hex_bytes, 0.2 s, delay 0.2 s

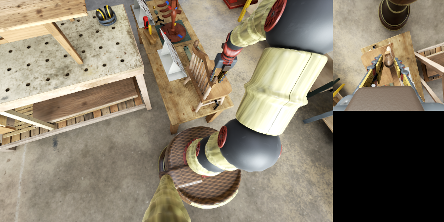R 289 721 485, 0 100 -1, -100 0 -2, 36. Base. Camera 1236, 0 93 36, 100 0 0

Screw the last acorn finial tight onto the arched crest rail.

8078027EA7FD80D37DBB0800800800
